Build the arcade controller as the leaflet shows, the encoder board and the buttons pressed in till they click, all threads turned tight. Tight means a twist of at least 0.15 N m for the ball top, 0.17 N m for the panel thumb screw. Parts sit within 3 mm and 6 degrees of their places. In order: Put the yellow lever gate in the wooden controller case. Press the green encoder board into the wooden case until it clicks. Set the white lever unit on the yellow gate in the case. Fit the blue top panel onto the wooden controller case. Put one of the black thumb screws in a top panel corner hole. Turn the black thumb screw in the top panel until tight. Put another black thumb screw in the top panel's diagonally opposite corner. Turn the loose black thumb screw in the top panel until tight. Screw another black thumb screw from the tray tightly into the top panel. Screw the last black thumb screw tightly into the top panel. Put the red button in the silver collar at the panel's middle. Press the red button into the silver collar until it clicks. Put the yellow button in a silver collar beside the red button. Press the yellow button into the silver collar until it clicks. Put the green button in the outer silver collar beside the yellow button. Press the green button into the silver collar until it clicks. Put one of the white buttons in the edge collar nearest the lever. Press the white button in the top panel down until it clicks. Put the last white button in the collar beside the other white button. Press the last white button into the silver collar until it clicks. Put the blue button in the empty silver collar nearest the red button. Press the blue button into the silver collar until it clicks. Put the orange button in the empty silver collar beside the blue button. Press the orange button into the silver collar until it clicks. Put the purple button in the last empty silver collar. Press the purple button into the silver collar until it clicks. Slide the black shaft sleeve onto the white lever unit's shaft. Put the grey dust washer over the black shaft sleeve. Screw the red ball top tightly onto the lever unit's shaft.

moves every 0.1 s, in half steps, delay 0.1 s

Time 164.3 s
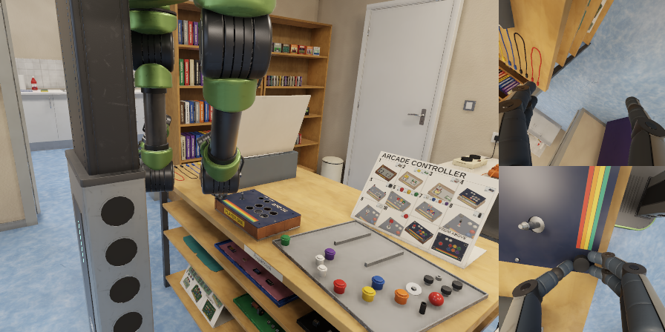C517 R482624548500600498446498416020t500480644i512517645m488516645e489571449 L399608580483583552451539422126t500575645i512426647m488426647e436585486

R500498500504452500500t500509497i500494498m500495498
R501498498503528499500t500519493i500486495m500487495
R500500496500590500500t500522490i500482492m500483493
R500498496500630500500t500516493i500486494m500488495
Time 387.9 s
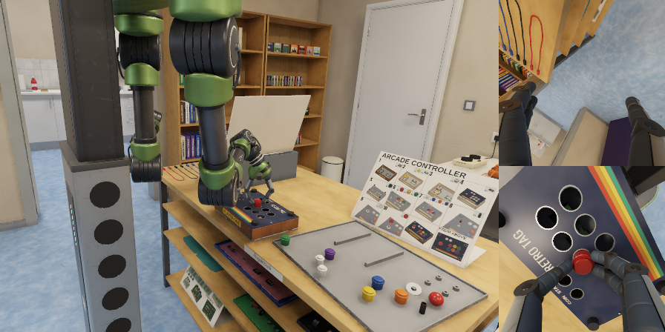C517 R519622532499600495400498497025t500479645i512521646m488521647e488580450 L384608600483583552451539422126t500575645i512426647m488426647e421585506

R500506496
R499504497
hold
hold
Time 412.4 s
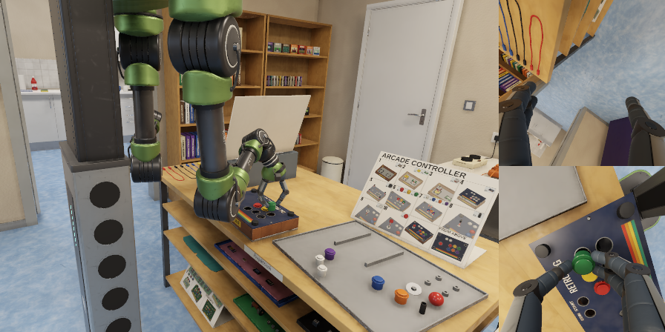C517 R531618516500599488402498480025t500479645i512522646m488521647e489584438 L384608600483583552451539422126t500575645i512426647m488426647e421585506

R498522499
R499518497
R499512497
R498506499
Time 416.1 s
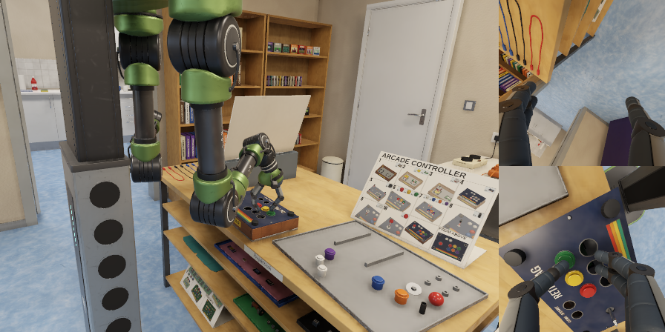C517 R524621514487599498403487480037t500473645i512527646m488527647e487584433 L384608600483583552451539422126t500575645i512426647m488426647e421585506

Rt500498501
Rt500497502
hold
Rt500496502
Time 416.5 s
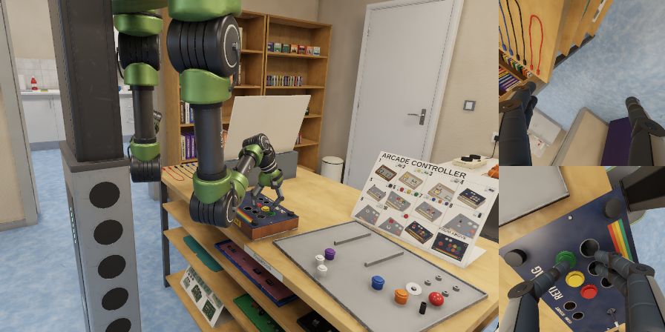C517 R525622514488599498403488480035t500474644i512527646m488527647e487584433 L384608600483583552451539422126t500575645i512426647m488426647e421585506

hold
R496512495t500495503
R497490493
R501468487498502503500t500494503i500501500
R525462461497512501500
R549466431497524498500t500499500
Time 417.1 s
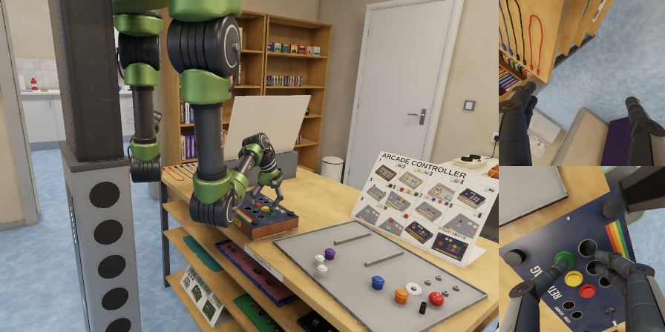C517 R524620514488599497403487480039t500470647i512527646m488527647e487585433 L384608600483583552451539422126t500575645i512426647m488426647e421585506

R566482404499534494500t500502498
R574496391497538493500
R579508387498540492500t500502499
R582514386496542491500
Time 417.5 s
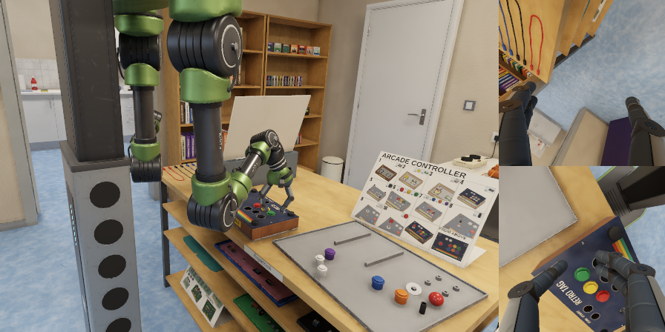C517 R533616501489599498401489496039t500471646i512527646m488527647e487585427 L384608600483583552451539422126t500575645i512426647m488426647e421585506

R582518386496542491500
R580518385496542491500
R579520387499542490500
R579524387499542490500
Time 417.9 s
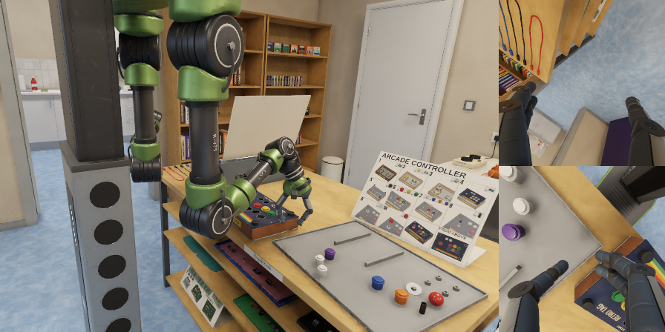C517 R547619483493600499402493519039t500471646i512527646m488527647e484585421 L384608600483583552451539422126t500575645i512426647m488426647e421585506

R577526390499540490500
R573526397498538492500
R558522416498530492500
R544516438500522493500
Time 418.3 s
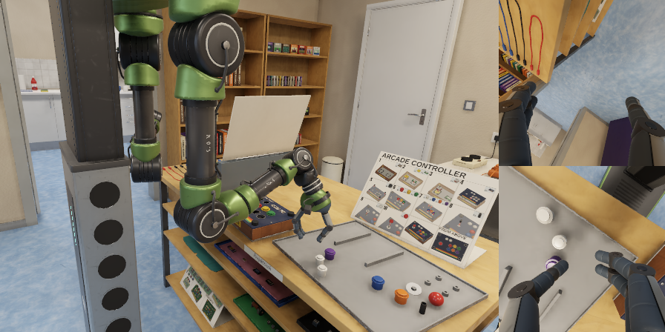C517 R559623466497600500409497541038t500471646i512527646m488527647e481585418 L384608600483583552451539422126t500575645i512426647m488426647e421585506

R525510464499514494500
R512504481
hold
hold
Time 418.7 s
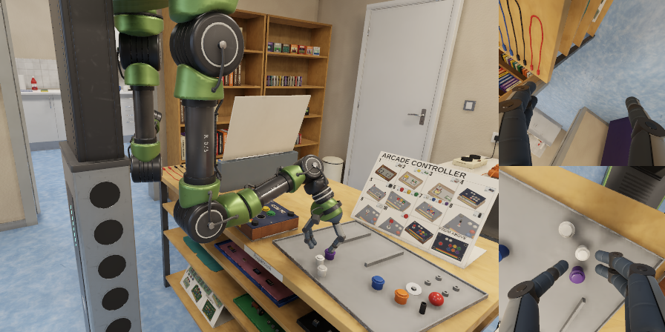C517 R565625458500600500413500550038t500471646i512527646m488527647e480585419 L384608600483583552451539422126t500575645i512426647m488426647e421585506

hold
hold
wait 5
R498520499
R498540499
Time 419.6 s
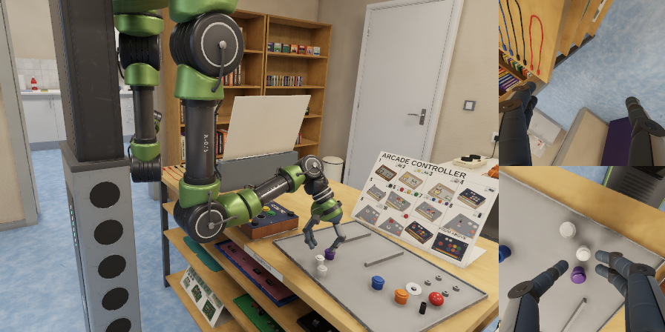C517 R565625458500600500414500550038t500471646i512527646m488527647e480585418 L384608600483583552451539422126t500575645i512426647m488426647e421585506

R498554499
R498552499
R498538499
hold
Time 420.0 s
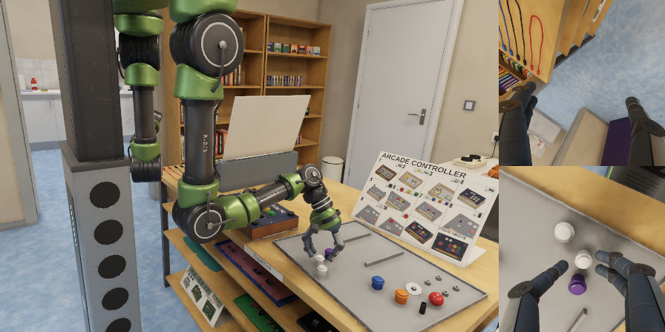C517 R565633458500600500414500550038t500471646i512527646m488527647e480585418 L384608600483583552451539422126t500575645i512426647m488426647e421585506

hold
Rt500505500i500496500m500496500
Rt500512500i500489500m500488500
Rt500512500i500489500m500488500
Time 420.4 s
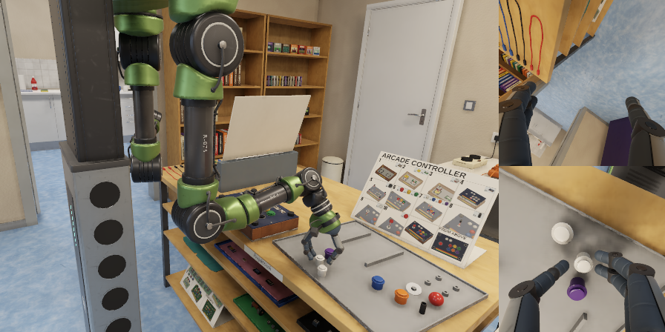C517 R565635458500600500414500550034t500474646i512526646m488525647e479585418 L384608600483583552451539422126t500575645i512426647m488426647e421585506

Rt500506500i500490500m500495500
Ri500500501
Rt500506498i500498499m500496498
Rt500510496i500495497m500492497
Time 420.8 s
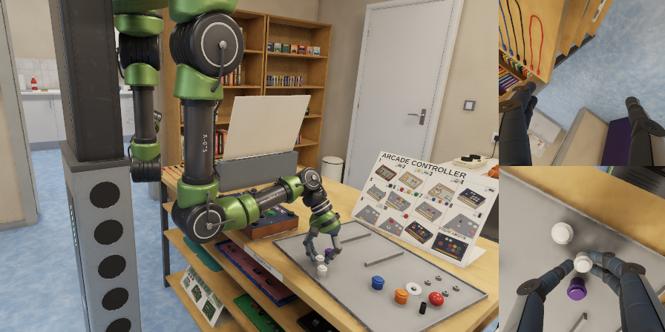C517 R565635458500600500414500550021t500480646i512519647m488519647e479585418 L384608600483583552451539422126t500575645i512426647m488426647e421585506

Rt500509497m500493498
Ri500493498m500492498
Rt500508497
hold
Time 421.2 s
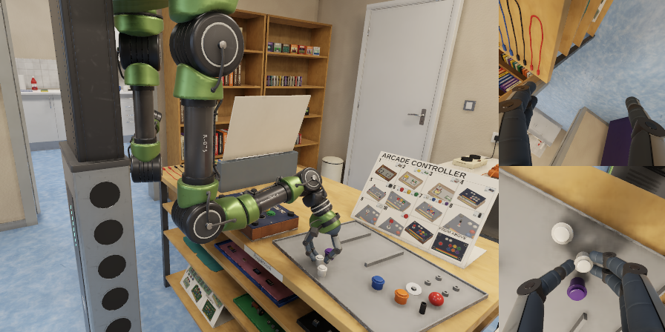C517 R565635458500600500414500550019t500482645i512519646m488518647e479585418 L384608600483583552451539422126t500575645i512426647m488426647e421585506

Rt500509497
hold
Rm500491497
Ri500492498
R498486499t500509497
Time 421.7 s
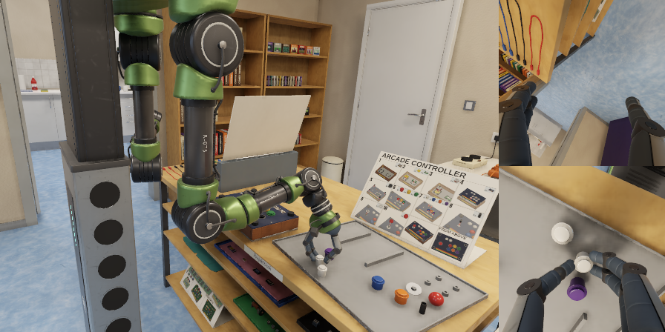C517 R565635458500600500414500550019t500482645i512519647m488518647e479585418 L384608600483583552451539422126t500575645i512426647m488426647e421585506

R498462499i500492497
R491440513500496500500t500510497
R480426539500488500500
R467428571502478501500t500510496
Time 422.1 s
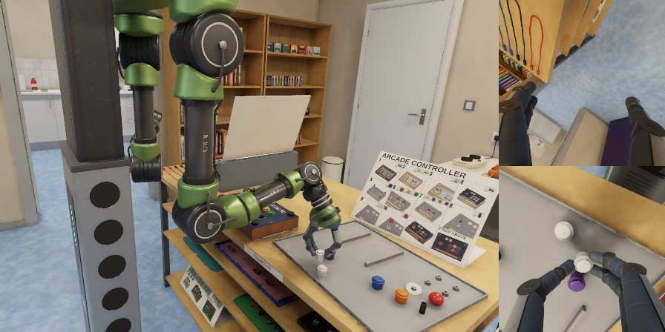C517 R565629459500600500413500549019t500482645i512519646m488518647e480585418 L384608600483583552451539422126t500575645i512426647m488426647e421585506

R455438597502470501500m500490497
R447452613502466501500t500511496i500491497
R443462620500466500500
R440470623500466500500
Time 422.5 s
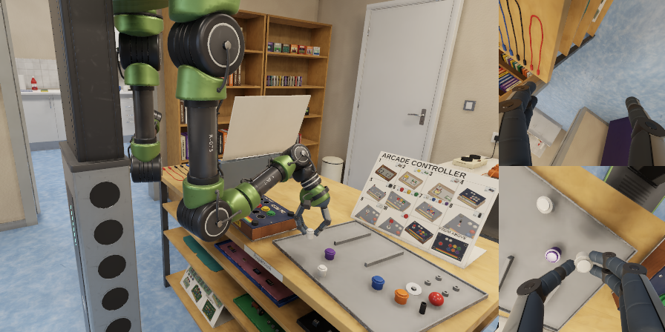C517 R558619474500600500406500535018t500483645i512519646m488518647e483585420 L384608600483583552451539422126t500575645i512426647m488426647e421585506

R442476624500464500500
R441480626501464503500
R441484626501464503500
R439484625502464501500
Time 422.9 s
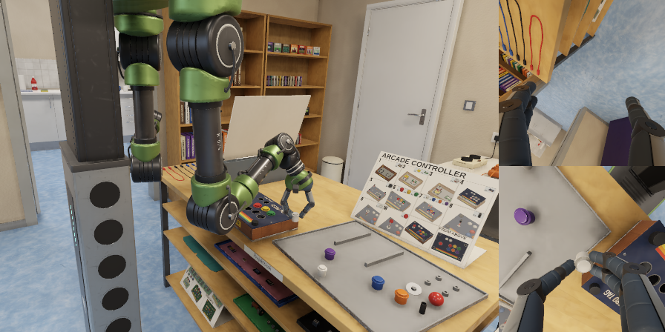C517 R548615495501600499401501516018t500483645i512519646m488518647e487585426 L384608600483583552451539422126t500575645i512426647m488426647e421585506

R439486625502464501500
R439488625502464501500
R441492626502466501500
R441496626502466501500
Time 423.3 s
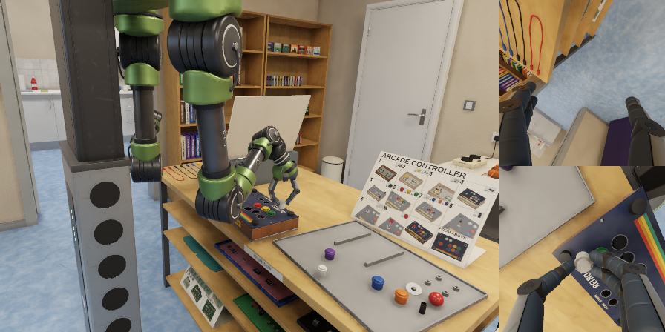C517 R539614515500600499400500496018t500483645i512519646m488518647e490584437 L384608600483583552451539422126t500575645i512426647m488426647e421585506

R441500626502464501500
R440504623502464501500
R443508620502466501500
R449510605502470501500
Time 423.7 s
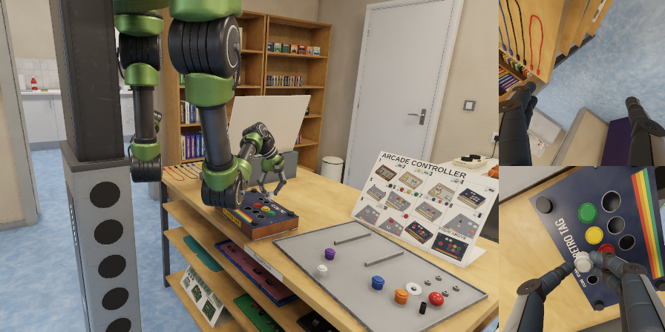C517 R529614536500600499403500476018t500483645i512519646m488518647e491580450 L384608600483583552451539422126t500575645i512426647m488426647e421585506

R458510585502476501500
R472506556503484499500
R484504528
R495500508503496499500
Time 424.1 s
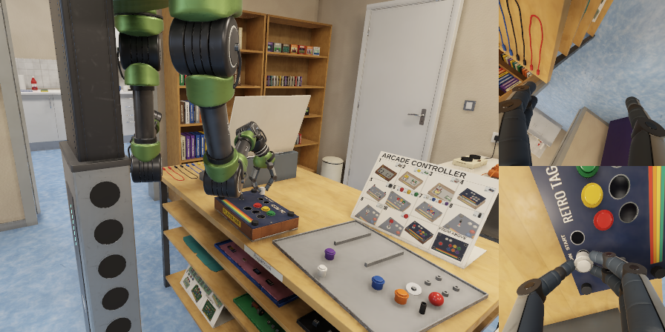C517 R523616550500600499407500464018t500483645i512519646m488518647e491576460 L384608600483583552451539422126t500575645i512426647m488426647e421585506

hold
hold
hold
hold
hold
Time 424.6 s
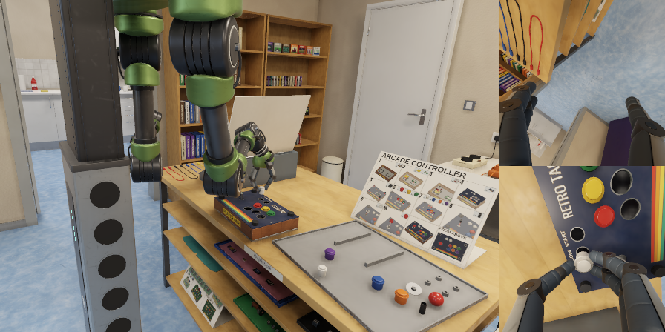C517 R522616551500600500407500463018t500483645i512519646m488518647e491576461 L384608600483583552451539422126t500575645i512426647m488426647e421585506

hold
R499498497
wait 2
R500502500494500498500
R499506502487500499500
R498510503479500496500
R497514505474500496500
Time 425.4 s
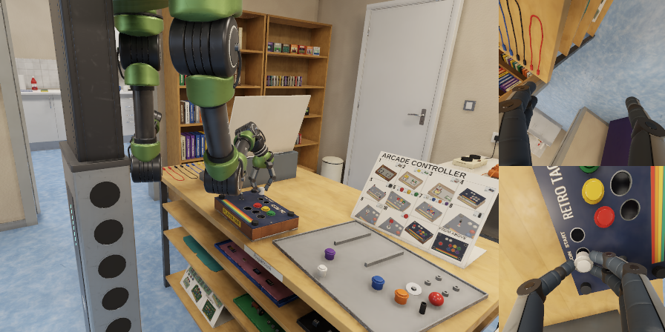C517 R523617551501600496407499463018t500483645i512519646m488518647e491576462 L384608600483583552451539422126t500575645i512426647m488426647e421585506

R498520503477500495500t500510497m500490496
R499524502482500495500
R498522499
R499518497
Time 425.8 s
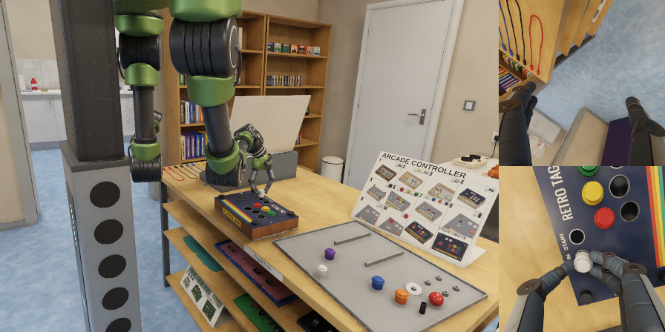C517 R522620552503599483407497463018t500482645i512518646m488517646e491572469 L384608600483583552451539422126t500575645i512426647m488426647e421585506

R498510499
hold
R498500503
R498498503502500501500
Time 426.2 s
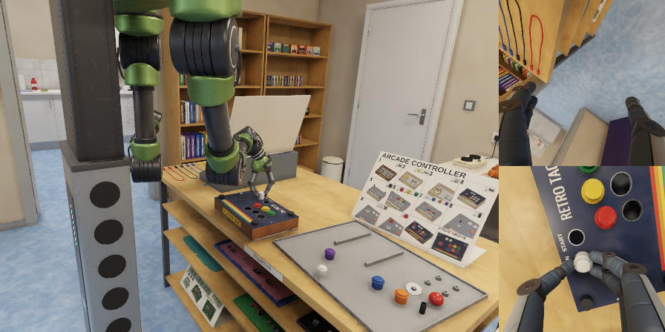C517 R522622551504598482407497463018t500482645i512518646m488517646e491571470 L384608600483583552451539422126t500575645i512426647m488426647e421585506

R500500500513500506500
R503502492525500509500
R504504486533500512500
R502506485530500512500
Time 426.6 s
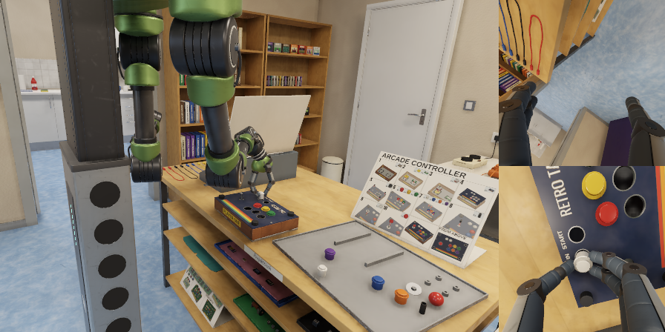C517 R522622552502599487407497463018t500482645i512518646m488517646e491573468 L384608600483583552451539422126t500575645i512426647m488426647e421585506

R502508489522500510500
R502508494
R500506496
hold
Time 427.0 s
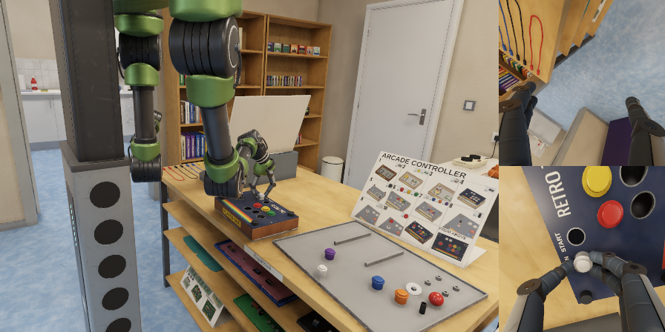C517 R523624551496600501407497463018t500482646i512518646m488517646e491577460 L384608600483583552451539422126t500575645i512426647m488426647e421585506

hold
hold
hold
hold
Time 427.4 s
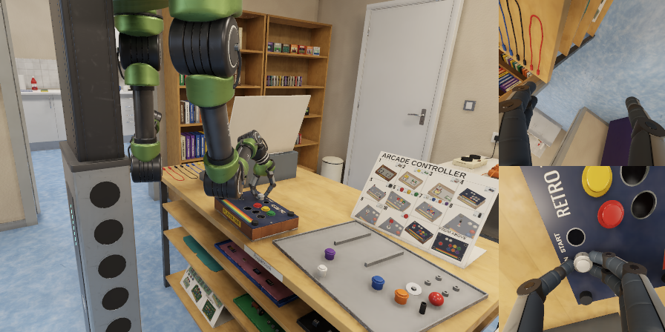C517 R522624551496600502407497463018t500482646i512518646m488517646e491577459 L384608600483583552451539422126t500575645i512426647m488426647e421585506

Rt500505498i500496499m500496499
Rt500501500i500499500m500499500
Rt500499500i500502500m500501500
Rt500497500i500503500m500503500
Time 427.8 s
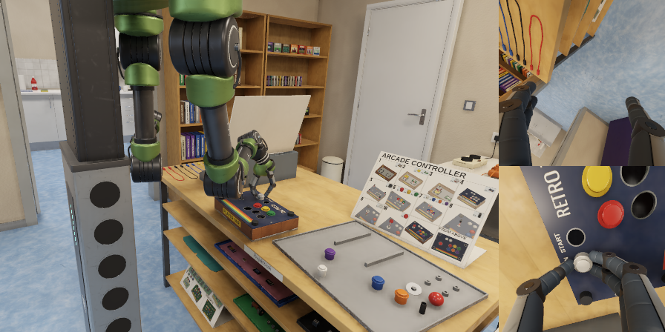C517 R522624551496600502407497463020t500481646i512519646m488518647e491577459 L384608600483583552451539422126t500575645i512426647m488426647e421585506

Rt500496500i500504500m500504500
Rt500495500i500505500m500505500
Ri500503500
Ri500501500
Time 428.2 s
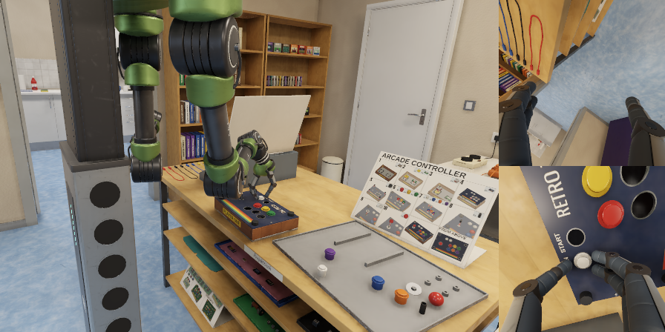C517 R522624551496600502407497463030t500476646i512524646m488523647e491577459 L384608600483583552451539422126t500575645i512426647m488426647e421585506

hold
hold
R499486497
R496464495499500502500
R487456491496500507500
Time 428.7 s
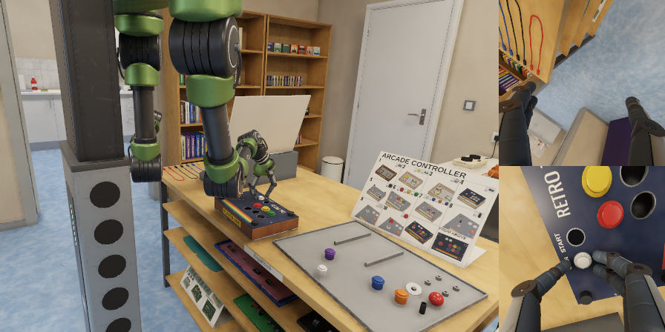C517 R522623551496600502407497463032t500475646i512524646m488524647e491577459 L384608600483583552451539422126t500575645i512426647m488426647e421585506

R469466485489500514500
R463492484486500517500
R471516486
R483526489
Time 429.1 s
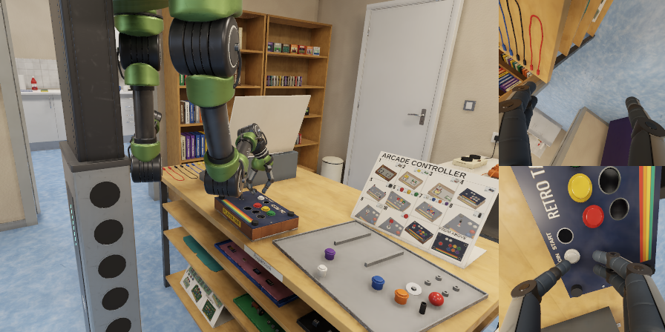C517 R518619549489599496408489463032t500475646i512524646m488524647e491576461 L384608600483583552451539422126t500575645i512426647m488426647e421585506

R494526494498500503500
R498520496
R498520496
R496520495t500499500
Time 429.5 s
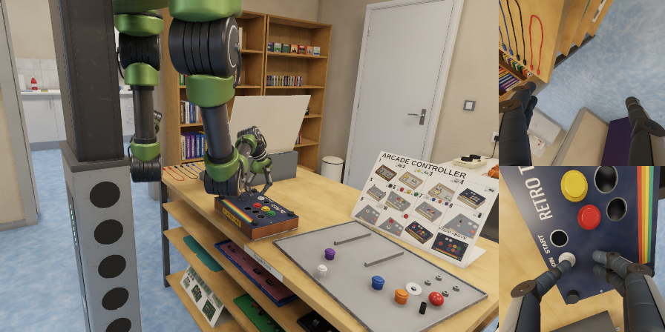C517 R517621549488599495408487463031t500476645i512524646m488524647e491576461 L384608600483583552451539422126t500575645i512426647m488426647e421585506

hold
Rt500498501
hold
Rt500497502
hold
Rt500496503
R496512495
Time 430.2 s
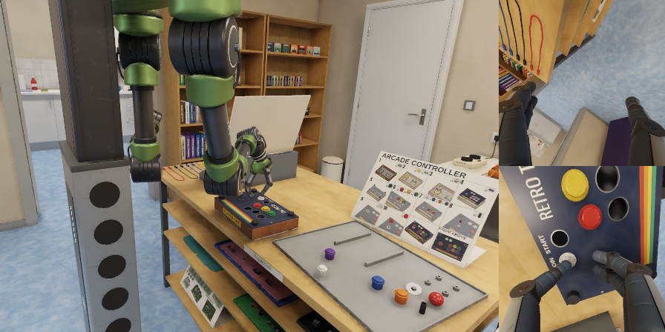C517 R517622549489599496408488463030t500476644i512524646m488524647e491576461 L384608600483583552451539422126t500575645i512426647m488426647e421585506

R497490493
R501468484498504503500t500492502i500504500m500503500
R516460453497512501500t500492502
R534460420498522499500t500496500i500503500m500503500
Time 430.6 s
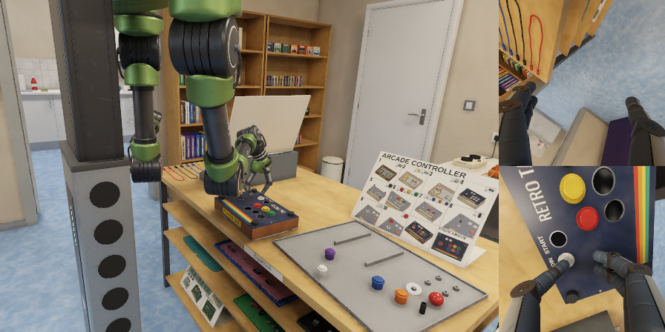C517 R517620548488599495408487464037t500471647i512526646m488525647e491576461 L384608600483583552451539422126t500575645i512426647m488426647e421585506

R547476390498530496500t500501499
R554486375499536494500
R557494373497538493500t500502499
R557500373497538493500
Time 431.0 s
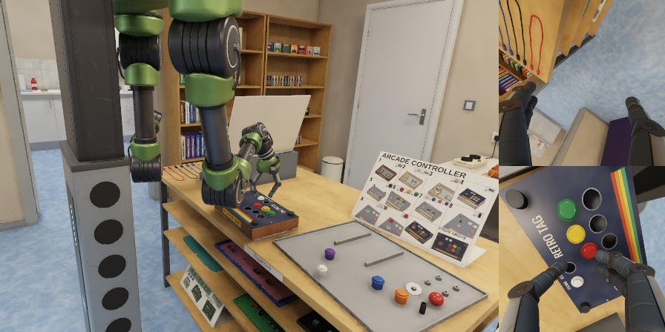C517 R524615531489599497403489480040t500470646i512527647m488527647e491580451 L384608600483583552451539422126t500575645i512426647m488426647e421585506

R556504375496536495500
R556506372496536495500
R556508372497538493500
R556510372497538493500
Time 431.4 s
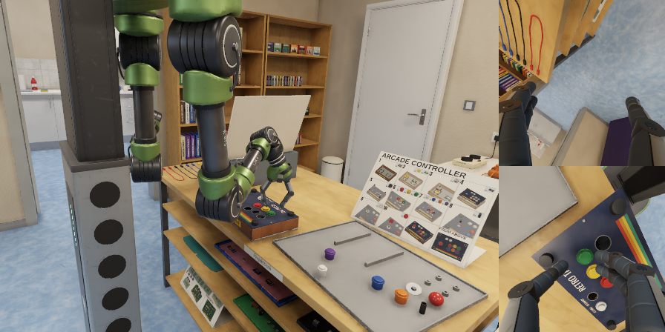C517 R534616511491600497400491501039t500471646i512527647m488527647e490584438 L384608600483583552451539422126t500575645i512426647m488426647e421585506

R556510372497538493500
R557510373499536494500
R557512373499536494500
R556512375499538494500
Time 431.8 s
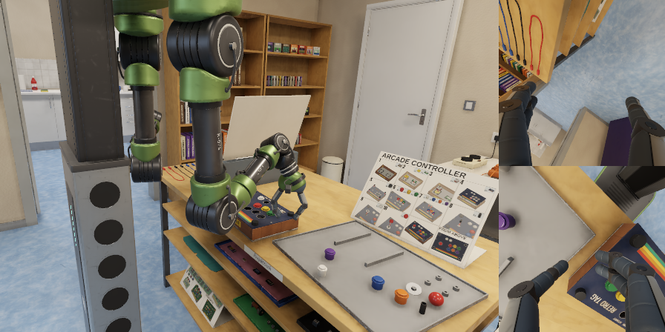C517 R543618491494600498403494522039t500471646i512527647m488527647e487585426 L384608600483583552451539422126t500575645i512426647m488426647e421585506

R555514373499538494500
R555516373500538493500
R555520373500536493500
R553522375499536494500
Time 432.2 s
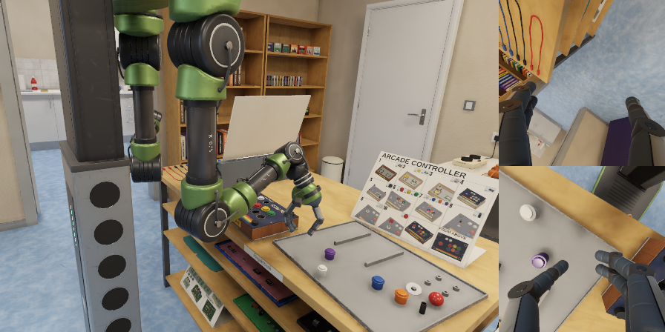C517 R553620471496600500409497542039t500471646i512527647m488527647e482585419 L384608600483583552451539422126t500575645i512426647m488426647e421585506

R553522380499536494500
R549522386499534494500
R540518407499528494500
R530514431499520494500
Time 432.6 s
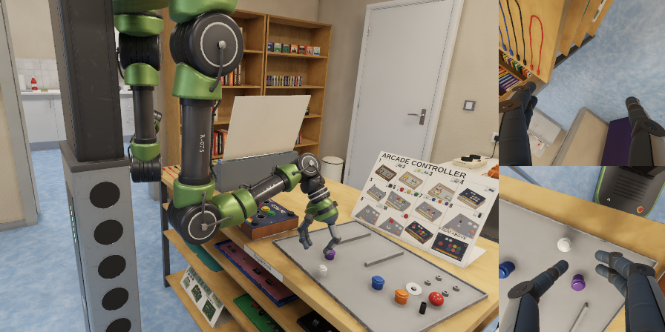C517 R561624452498600500419498559039t500471646i512527647m488527647e477585416 L384608600483583552451539422126t500575645i512426647m488426647e421585506

R516508460499512497500
R507504481
hold
hold
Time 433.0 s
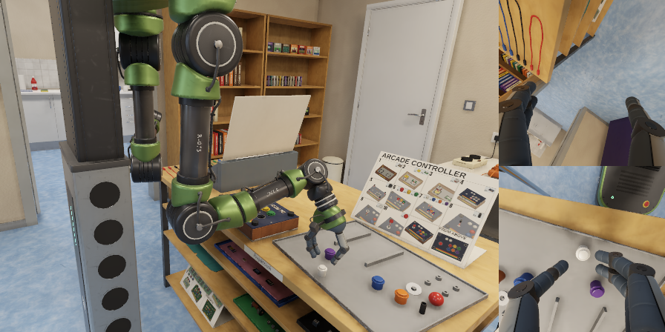C517 R564625445500600500423500564039t500471646i512527647m488527647e476585417 L384608600483583552451539422126t500575645i512426647m488426647e421585506

hold
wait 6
R498520499
R498540499
R498554499
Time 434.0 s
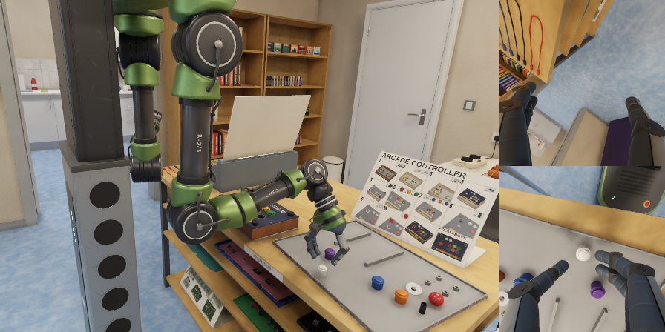C517 R564627445500600500424500564039t500471646i512527647m488527647e476585417 L384608600483583552451539422126t500575645i512426647m488426647e421585506

R498552499
R498536499
hold
hold
